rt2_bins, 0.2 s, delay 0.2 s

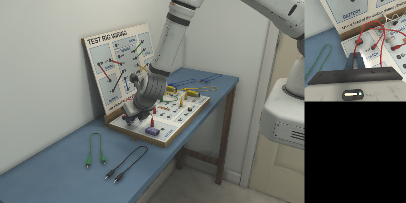R 607 234 876, 58 -21 -78, -34 -94 0, 10. Base. Camera 91 908 1346, 48 -77 -43, -85 -53 0

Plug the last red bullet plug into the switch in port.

0 128 128 122 128 128 128 255 128 128 128
